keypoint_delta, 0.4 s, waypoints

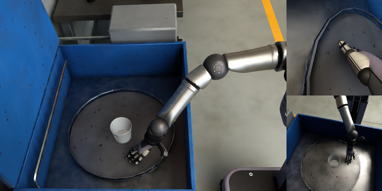R -54 1178 647, 29 96 0, -96 29 -3, 28, tips 46 87 63, 21 121 81, 6 135 76, -15 124 79. Camera 1186, -5 77 64, 100 7 0

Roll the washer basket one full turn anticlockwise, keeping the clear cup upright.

R551506555534475483571480492t500500500i503499498m498486516r500496504
